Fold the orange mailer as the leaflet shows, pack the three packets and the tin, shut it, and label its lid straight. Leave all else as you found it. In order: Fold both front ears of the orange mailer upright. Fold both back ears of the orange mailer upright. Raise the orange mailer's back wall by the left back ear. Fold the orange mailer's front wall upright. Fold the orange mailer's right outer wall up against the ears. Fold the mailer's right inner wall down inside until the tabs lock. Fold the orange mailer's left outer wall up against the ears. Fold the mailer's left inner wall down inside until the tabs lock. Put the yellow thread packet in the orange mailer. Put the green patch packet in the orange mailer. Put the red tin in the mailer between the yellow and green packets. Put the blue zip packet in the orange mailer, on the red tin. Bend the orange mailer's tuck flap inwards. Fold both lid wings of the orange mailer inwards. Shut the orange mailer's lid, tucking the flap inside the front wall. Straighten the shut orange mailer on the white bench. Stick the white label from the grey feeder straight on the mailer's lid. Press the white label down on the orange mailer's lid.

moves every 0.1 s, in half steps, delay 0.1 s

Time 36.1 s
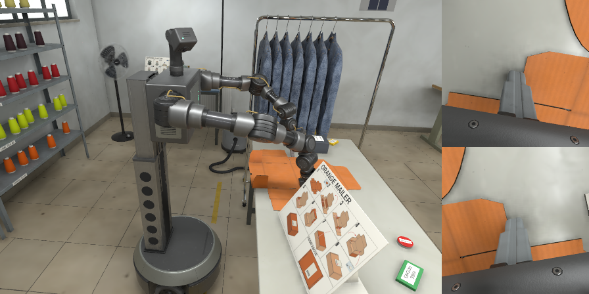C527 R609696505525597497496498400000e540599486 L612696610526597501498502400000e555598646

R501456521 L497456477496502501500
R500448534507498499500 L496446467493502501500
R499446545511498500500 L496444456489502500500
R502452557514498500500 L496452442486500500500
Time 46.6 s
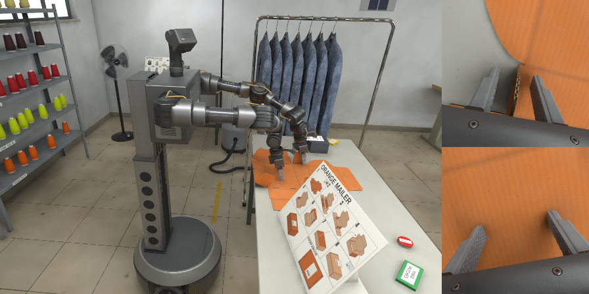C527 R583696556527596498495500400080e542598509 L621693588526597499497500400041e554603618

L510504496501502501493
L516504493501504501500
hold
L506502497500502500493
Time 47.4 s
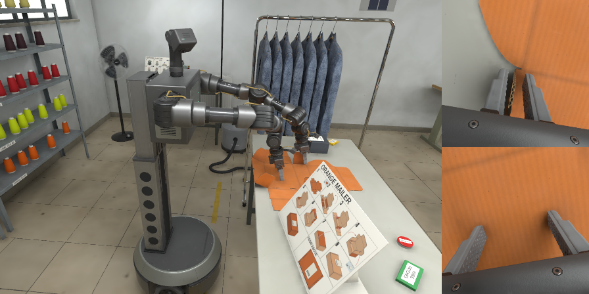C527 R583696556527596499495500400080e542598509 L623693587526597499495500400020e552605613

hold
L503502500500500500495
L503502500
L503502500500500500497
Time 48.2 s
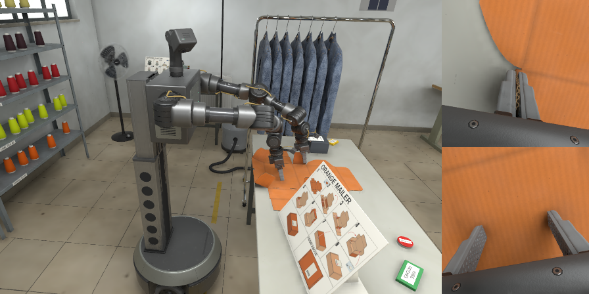C527 R583696556527596498495500400080e542598509 L623693587526597499495500400003e553605614

L480478497500500500504
R496522499 L472470497499500501500
L462464495499502501500
L453466492
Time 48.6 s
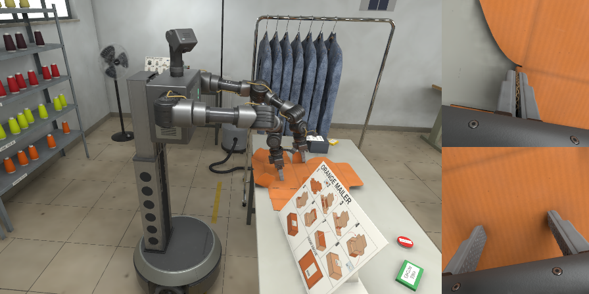C527 R582696556526597499496500400080e542598509 L619690588529596500496501400003e555598623

Re500516506 L448472492497502500500e506458550
L445480492
L438490494497504503500
L438500494497504503500
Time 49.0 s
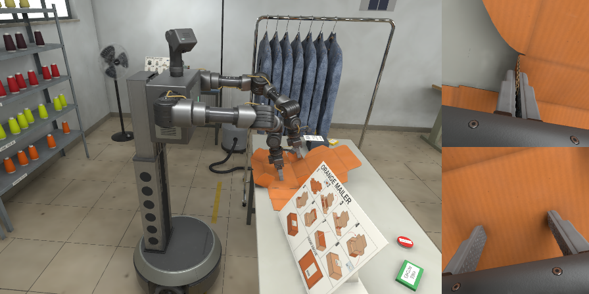C527 R582696556525597499497500400080e542598509 L611685589533595500497501400003e556591632

L438512494
L441520494499504504500
L445530495497504506500
L452534494499504504500
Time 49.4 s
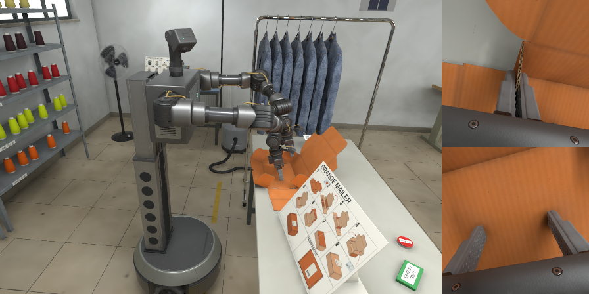C527 R581696556526597499497500400080e542598509 L601684589535594500497501400003e556591638

L459538495
L469536494499504504500
L477534494
L483530494
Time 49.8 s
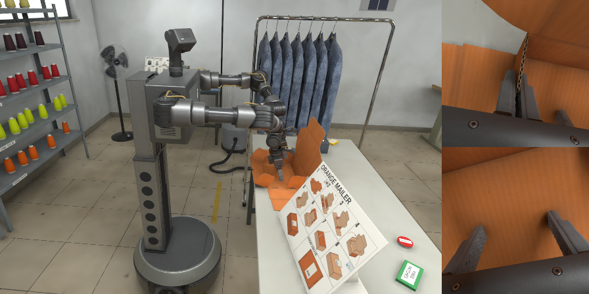C527 R581696556526597499497500400080e542598509 L594688589536593500496501400003e556593640

hold
hold
hold
hold
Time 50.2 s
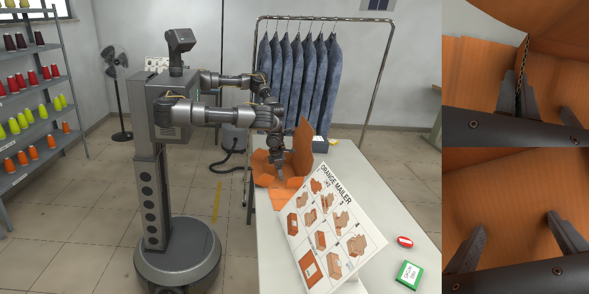C527 R581696556526597499497500400080e542598509 L593690589536593499496501400003e556594640

R480490505510502499475
R455462514518502496460
R436442523526502495460
R425442529528500495460
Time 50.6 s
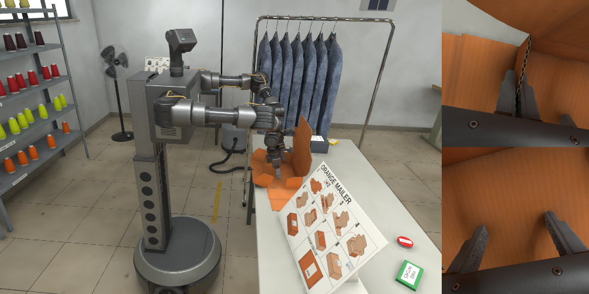C527 R576692557528596506497507400059e542594500 L593690588535594498495500400003e556594640

R416460537533500493471
R410476546535502493471
R405488548535502493500e492528463
R405490551534502495482
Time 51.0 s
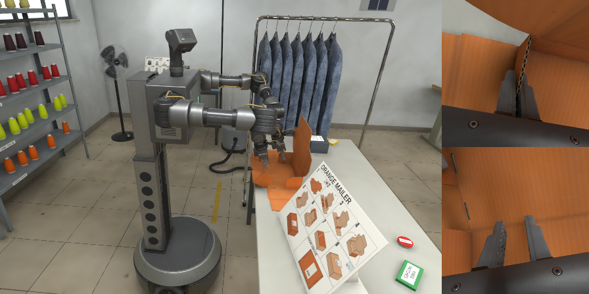C527 R561685564532592524497526403018e541595491 L593690588535594498495500400003e556594640

R410496551534502495500
R427502551531502495500
R454522553527502496500
R482542556524502496500
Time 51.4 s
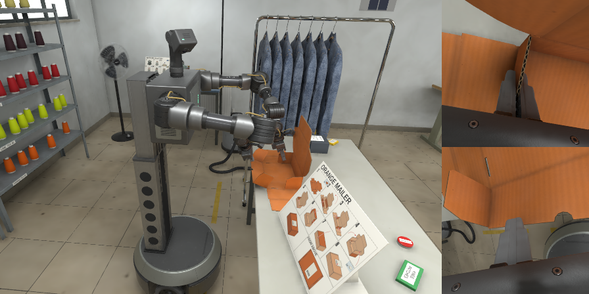C527 R542684575536582545497549413000e540608488 L593690588535594498495500400003e556594640

R502556557521502496500
R514556551518502496500e472590497
R524536533
R532512513506500497500
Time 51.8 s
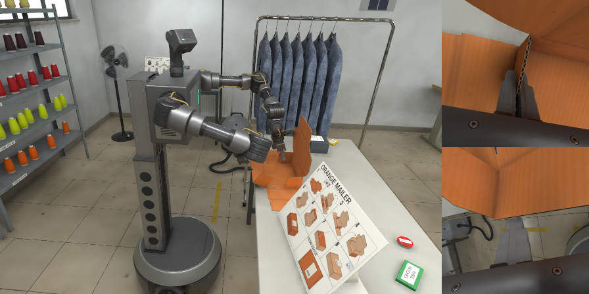C527 R542694586539574555496560420000e535624487 L593690588535594499495500400003e556594640

R537486503
R540472498
R542464498
R545466498
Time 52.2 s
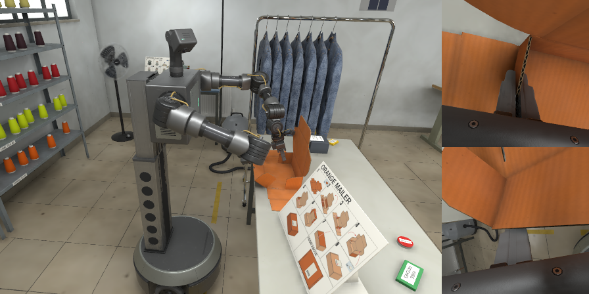C527 R548690587539573556497562421000e536620486 L593690588535594498495500400003e556594640

R548472498
R551480498
R555486496
R558492496 L494510500500500503500
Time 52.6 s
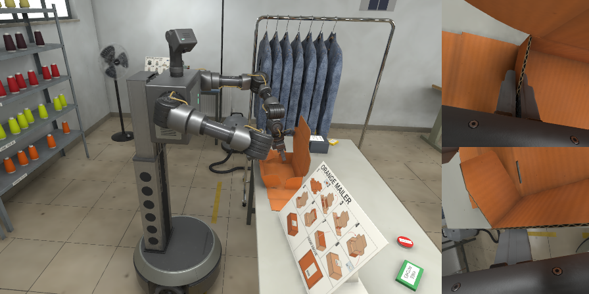C527 R556685586539573556497562421000e538615486 L593690588535594498495500400003e556594640

R544496496 L496516501500500500500
R528498498 L496522501499498496500
R517500497 L497530503500498494500
R517500497 L496536501500500494500
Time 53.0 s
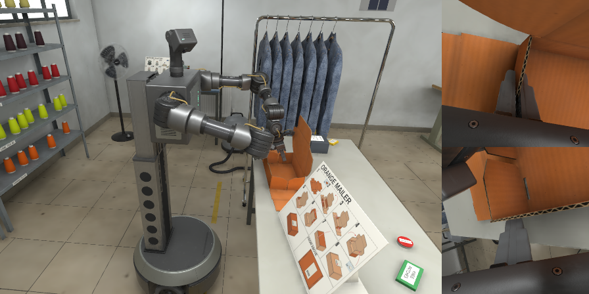C527 R561684586538573556497562421000e538615486 L594691588539592498496500400003e556595640

R517500497 L497542503500500492500
R516502499 L500542503500498492500
L500542503
L501530504
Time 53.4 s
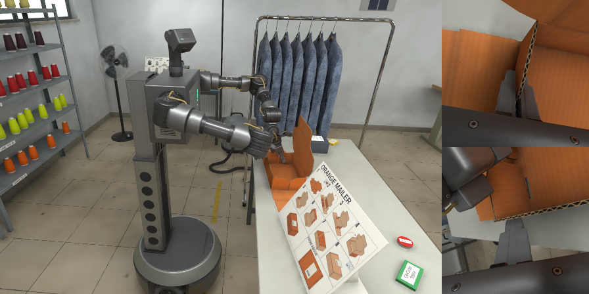C527 R562684586539573556497562421000e538615486 L593694588544590498496500400003e556598640

hold
hold
R490498470500498500500e495488472 L501526504500498497490
R470496440 L504522504
R456496415496498499500
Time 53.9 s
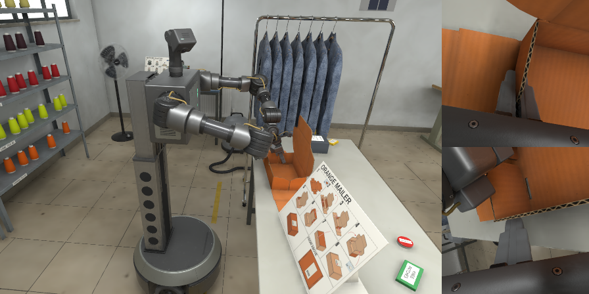C527 R561684583539573556498561421000e537613480 L593694588544590498496499400003e556598640

R462498409494498497500
R478500415492500497500
R492504426490502496500
R499506434490502496500e481484457
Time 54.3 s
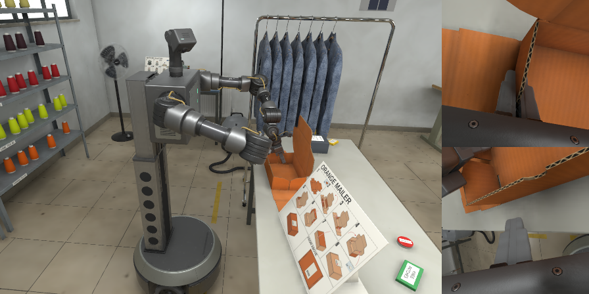C527 R554683566540574553500558419000e532611466 L593694588544590498497500400003e556598640

R501506435490502496500
R502504434490502496500
R502506434490504496500
R502506434490504496500
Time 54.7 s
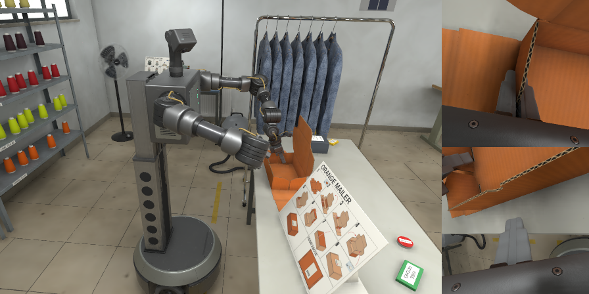C527 R553683553544576548500553415000e527609457 L593694588544590498497500400003e556598640

R499508431490504496500
R501508412489504494500e457488439
R503512391489504494500
R506514380489504494500
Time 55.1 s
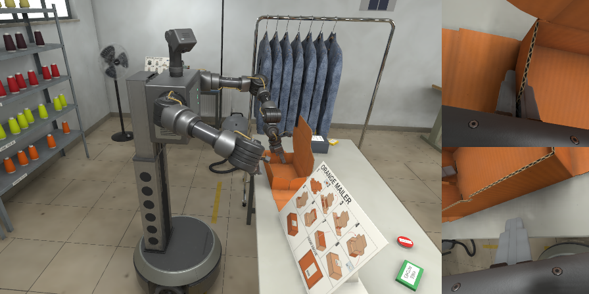C527 R553685537548577541500547412000e518607445 L593694588544590498497499400003e556598640

R509518380490504496500
R513520384492504494500
R514518394e422496440
R511514431497502497500
